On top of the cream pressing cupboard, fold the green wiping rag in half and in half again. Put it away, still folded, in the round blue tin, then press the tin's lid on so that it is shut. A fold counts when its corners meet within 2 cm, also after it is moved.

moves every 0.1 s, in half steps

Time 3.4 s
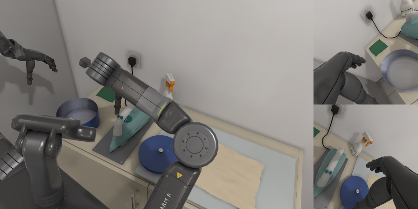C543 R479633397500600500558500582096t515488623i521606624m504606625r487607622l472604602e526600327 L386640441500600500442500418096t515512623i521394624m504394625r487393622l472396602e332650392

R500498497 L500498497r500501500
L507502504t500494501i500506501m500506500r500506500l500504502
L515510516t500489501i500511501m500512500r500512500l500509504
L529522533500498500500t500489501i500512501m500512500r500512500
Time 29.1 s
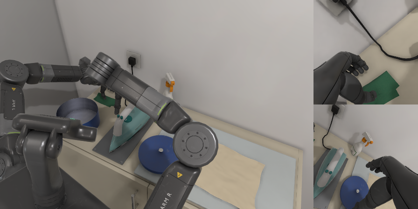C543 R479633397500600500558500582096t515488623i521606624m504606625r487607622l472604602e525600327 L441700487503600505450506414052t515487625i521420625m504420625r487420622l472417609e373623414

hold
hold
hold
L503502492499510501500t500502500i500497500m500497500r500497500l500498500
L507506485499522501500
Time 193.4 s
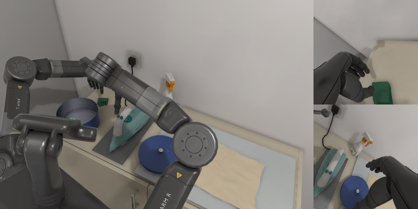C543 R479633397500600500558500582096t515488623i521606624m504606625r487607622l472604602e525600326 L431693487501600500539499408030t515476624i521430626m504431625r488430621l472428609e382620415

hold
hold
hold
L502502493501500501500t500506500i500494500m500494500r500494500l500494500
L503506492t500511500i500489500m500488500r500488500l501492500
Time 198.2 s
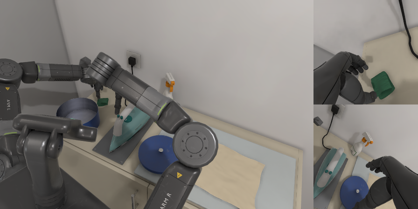C543 R479633397500600500558500582096t515488623i521606624m504606625r487607622l472604602e525600326 L430694482499600500505500400055t515489624i521418626m504418625r488417621l472415609e371621412

L500520497501500499500
L500532497
L501532499
L501528496
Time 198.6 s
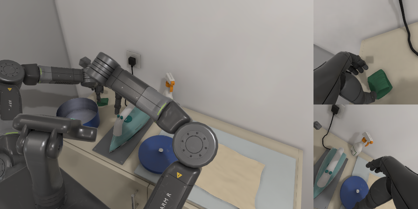C543 R479633397500600500558500582096t515488623i521606624m504606625r487607622l472604602e525600326 L430700482500600501505501400055t515489624i521418626m504418625r488417621l472415609e371623413

L503520497
L500516497
L500514497
L500514497
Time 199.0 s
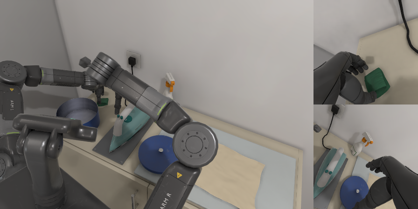C543 R479633397500600500558500582096t515488623i521606624m504606625r487607622l472604602e525600326 L430704482500600501505501400055t515489624i521418626m504418625r488417621l472415609e372624414

L500514497
L501514499
L501512499
L500508497
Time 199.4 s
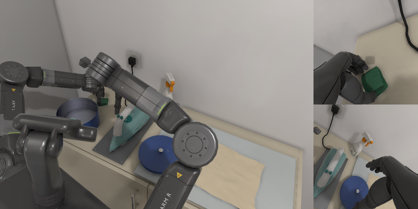C543 R479633397500600500558500582096t515488623i521606624m504606625r487607622l472604602e525600326 L431707482500600501505501400056t515489624i521418626m504418625r488417621l472415609e373625415

hold
hold
hold
Lt500497500i500503500m500503500r500503500l500503500
Lt500494500i500508500m500508500r500508500l500508500
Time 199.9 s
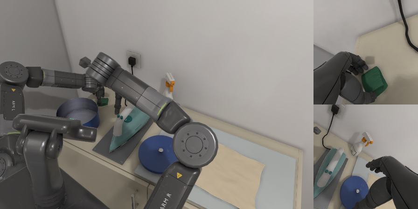C543 R479633397500600500558500582096t515488623i521606624m504606625r487607622l472604602e525600326 L431707482500600500505500400054t515488624i521419626m504419625r488418621l472417609e373626415

Li500507500m500507500r500510500l500505500
Li500505500r500505500l500505500
L499502499t500496500i500504500m500504500r500504500l500504500
Lt500496500
Lt500495500
hold
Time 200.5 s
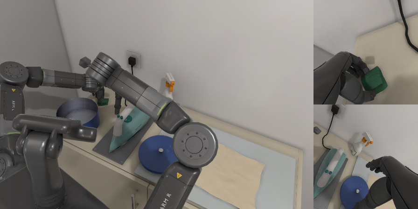C543 R479633397500600500558500582096t515488623i521606624m504606625r487607622l472604602e525600326 L431707482500600500505500400040t514483624i521428626m504428625r488428621l472425609e373626415

Lt501495500
Lt501493499i500505499m500502500r500504500l500505500
Lt502482497i500511498m500505499r500507500l500507500
Lt503473493i500516496m500508498
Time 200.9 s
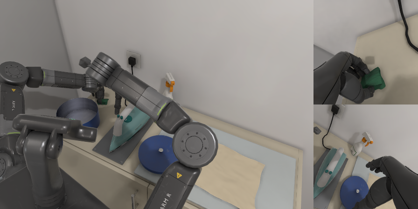C543 R479633397500600500558500582096t515488623i521606624m504606625r487607622l472604602e525600327 L431707482500600500505500400024t516472623i521435624m504431625r488433621l472431609e373626415

Lt502482496i500510498r500505500l501505500
Lt500495499m500504500r500505500l501505500
Lt499505502i500500501m500502501r500505500l500506500
Lt499506503r500505500
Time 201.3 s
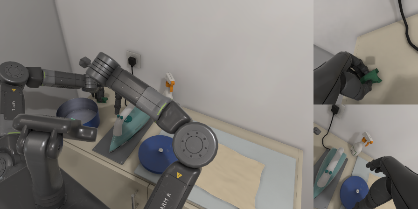C543 R479633397500600500558500582096t515488623i521606624m504606625r487607622l472604602e525600326 L431707482500600501505501400010t516464621i521441624m504436624r488439621l472437609e373626415

Lt499506502i500499501r500504500l500504500
Lt499505502m500501501r500503500
Lr500503500l500502500
Lt500504501i500500501l500502500
Lt500503501
Lm500501501r500501500
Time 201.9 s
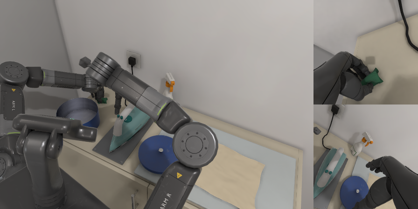C543 R479633397500600500558500582096t515488623i521606624m504606625r487607622l472604602e525600326 L431707482500600501505501400015t515469624i521440625m504438625r488444621l472442609e373626415

Lm500501500l500501500
hold
L500498500t500506501i500495501m500495501r499494501l499495501
L500494503t500514501i500485501m500486501r500487501l499485501
L500494506499502499500t500518500i500480500m500480500r500476500l499479501
L500494506t500515500i500482499m500482499l501482500
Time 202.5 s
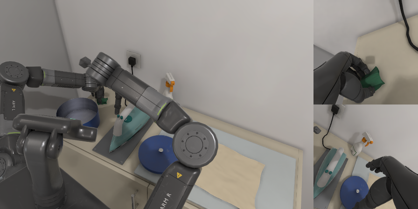C543 R479633397500600500558500582096t515488623i521606624m504606625r487607622l472604602e525600326 L430707483500600500505500400038t515481625i521428626m504427626r487431622l471429611e373626415

L500494506500500500500m500490499l501487499
Li500496500m500497500r500494500
L501494504t500501500r500497500
hold
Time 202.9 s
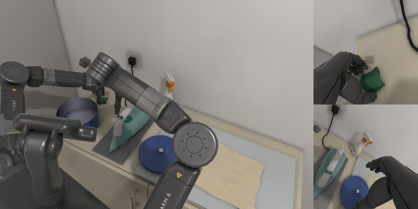C543 R479633397500600500558500582096t515488623i521606624m504606625r487607622l472604602e525600326 L430706484500600500505500400056t515489624i521418625m504417625r488418622l472416610e373626415

L500494506
L500496506
L500494506
L500496503
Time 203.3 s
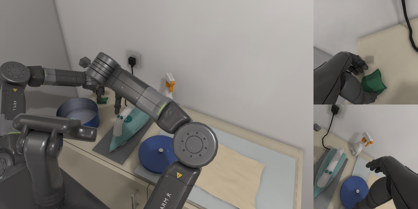C543 R479633397500600500558500582096t515488623i521606624m504606625r487607622l472604602e525600326 L430706485500600500505500400056t515489624i521418625m504417625r488417622l472416610e374626415

L500494503
L500494506
L500484503
L500472500
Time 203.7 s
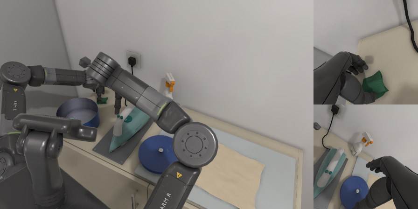C543 R479633397500600500558500582096t515488623i521606624m504606625r487607622l472604602e525600326 L430706487500600500505500400056t515489624i521418625m504417625r488417622l472416610e374626415

L501460496500498500500
L504456493500496500500
L509456489500484500500
L514458486500474500500
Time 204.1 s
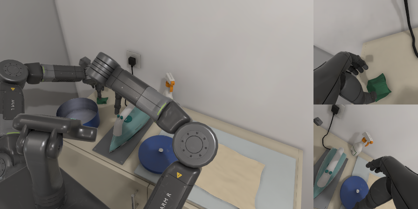C543 R479633397500600500558500582096t515488623i521606624m504606625r487607622l472604602e525600326 L431698486500600500508500400056t515489624i521418625m504417625r488417622l472416610e374623414

L516464485500470500500
L514468486500474500500
L509480489
hold
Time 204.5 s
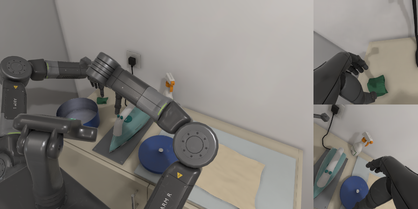C543 R480633397500600500558500582096t515488623i521606624m504606625r487607622l472604602e525600326 L433692484501600500525500403056t515489624i521418625m504417625r488417622l472416610e379619413

L500498497500498500500
L500498497
hold
hold
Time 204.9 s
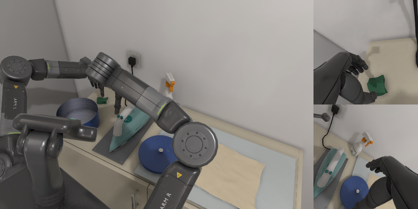C543 R479633397500600500558500582096t515488623i521606624m504606625r487607622l472604602e525600326 L433692484501600500526500403056t515489624i521418625m504417625r488417622l472416610e379619413

L497504500499510501500t500494500i500505500m500506500r500506500l501504500
L493514504499520501500t500488500i500511500m500511500r500511500l501510499
L490520507497524500500t500488500i500512500m500512500r500512500l500510499
L490520507497526500500t500495500i500502500m500501500r500505500l500505500
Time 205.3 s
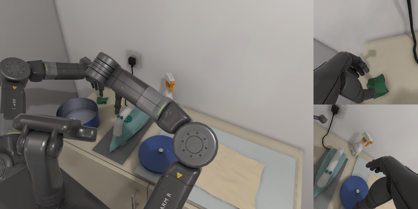C543 R479633397500600500558500582096t515488623i521606624m504606625r487607622l472604602e525600326 L432696485500600498514498401035t515478624i521428626m504428625r488428622l473426609e377621414

L491518506497524500500t501486497i500507498m500503499r500504500l500503500
L493516504497524500500t500499500i500502500m500502500
L494510503t500494498i500506499m500504499
L497502500500508500500t501485496i500510498m500507499l500501500
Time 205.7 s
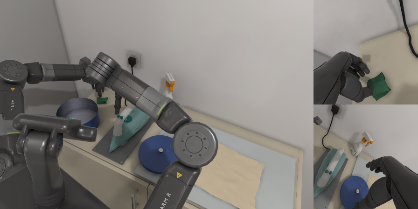C543 R479633397500600500558500582096t515488623i521606624m504606625r487607622l472604602e525600326 L431699486500600497501497400026t515472623i521432625m504430625r488430622l473428609e373624414

Lt500500501i500501500m500500501
L501498496t500493499i500503500m500502500
L501506496t499512503i500493502m500498501
L500516497m500499500
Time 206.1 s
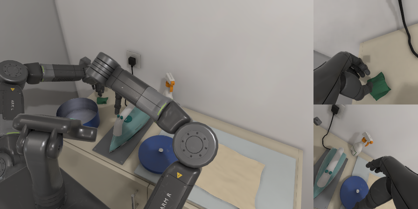C543 R479633397500600500558500582096t515488623i521606624m504606625r487607622l472604602e525600326 L431700486500600497501497400022t515469623i521434625m504432625r488430622l473428609e373624414

L500520497
L501516499
L501512499t500501500
L500512497
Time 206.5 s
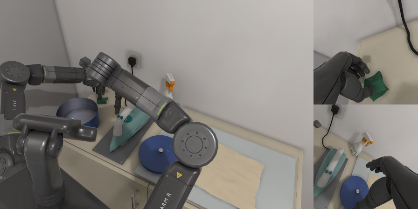C543 R479633397500600500558500582096t515488623i521606624m504606625r487607622l472604602e525600326 L431703486500600497501497400030t515476624i521431626m504431625r488430622l473428609e374625415

L500514497
L500514497
L500514497
L500512497
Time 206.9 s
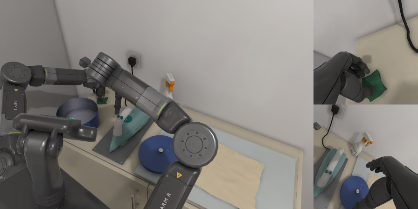C543 R479633397500600500558500582096t515488623i521606624m504606625r487607622l472604602e525600326 L431707486500600497501497400030t515476624i521431626m504431625r488430622l473428609e374626416

L500508497
hold
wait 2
Lt500495500i500505500m500505500r500506500l500505500
L499502493
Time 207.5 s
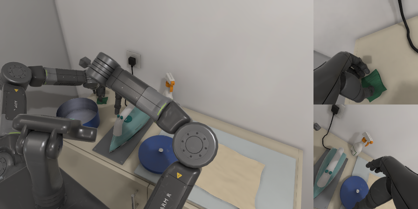C543 R479633397500600500558500582096t515488623i521606624m504606625r487607622l472604602e525600326 L431707486500600497501497400028t515475624i521432625m504432625r488431622l473429609e375627416

L499502490i500505500m500505500r500506500l500505500
L500504489t500496500i500506500m500505500r500506500l500505500
L500504489t500496500i500506500m500505500r500506500l500505500
L499504487i500506500m500505500r500506500l500505500
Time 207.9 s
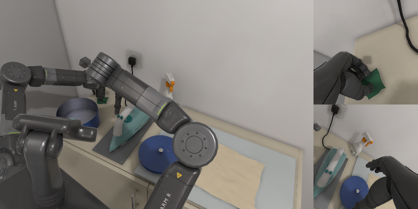C543 R479633397500600500558500582096t515488623i521606624m504606625r487607622l472604602e525600326 L431707485500600498501498400017t515470624i521437626m504438625r488440622l472436609e374626415

L497504486t500496500i500507499m500505500r500506500l500505500
L497504486t500495500i500508499m500506500r500506500l500505500
L499504487t500495500i500508499m500506500r500506499l500505500
L500504489t500495500m500506500r500506499l500505500
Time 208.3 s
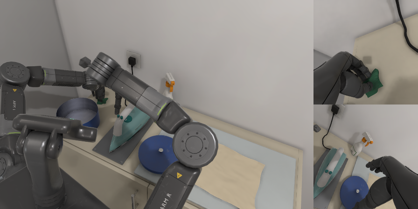C543 R479633397500600500558500582096t515488623i521606624m504606625r487607622l472604602e525600326 L431707484500600497501497400006t515465624i521443626m504444626r488447622l472442609e373626415

L500504489t500495500i500507500m500506500r500506500l500505500
Lt501495500i500507500m500506500l500505500
Lt501494499i500508498m500506499l500505500
L497506494t501495499i499505499m500503499l501504500
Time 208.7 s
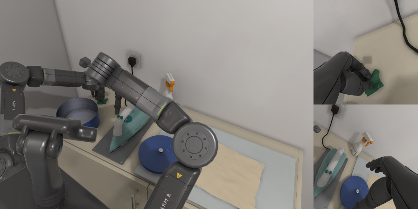C543 R479633397500600500558500582096t515488623i521606624m504606625r487607622l472604602e525600326 L431707483500600498501498400001t514464625i522447626m504449627r487453622l472448609e373626415

Lt501490497i499508498m500504498
Lt502486495i499510496m501505497
Lt502484495i499511496l500501500
hold
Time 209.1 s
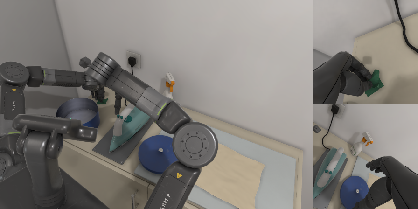C543 R479633397500600500558500582096t515488623i521606624m504606625r487607622l472604602e525600327 L431707483500600498501498400000t515463625i522447626m504449626r488453622l473451609e373626415

L500496497500500500500
L500486497t501486496i498510497
L500476497499500501500
L501462496t502487496
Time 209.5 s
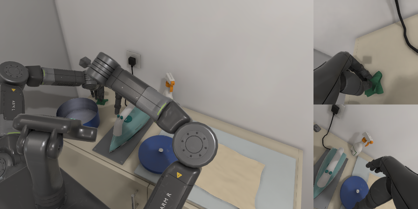C543 R479633397500600500558500582096t515488623i521606624m504606625r487607622l472604602e525600327 L431705483500600497501497400000t514463625i521448626m504449626r487453622l472451609e373625414

L501450496t502487496
L501450496m500505498
L501458499
L501474499
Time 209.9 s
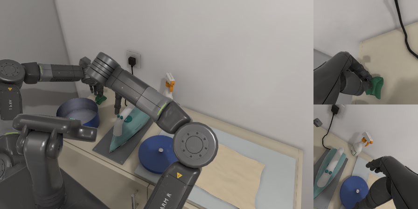C543 R479633397500600500558500582096t515488623i521606624m504606625r487607622l472604602e525600326 L431697483499600497501497400000t514464625i521449626m504449626r487453622l472451609e372622413

L501486499
hold
hold
hold
L499480493496500499500t502487496
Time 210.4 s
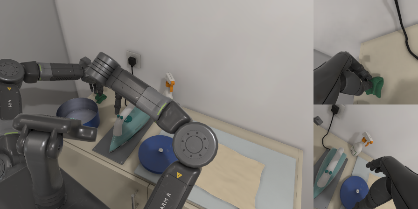C543 R479633397500600500558500582096t515488623i521606624m504606625r487607622l472604602e525600326 L431695483499600497501497400000t514464625i521449626m504449626r487453622l472451609e372622413

L497462489490500498500
L495434486483498500500
L493416479476500501500
L492406469472500500500
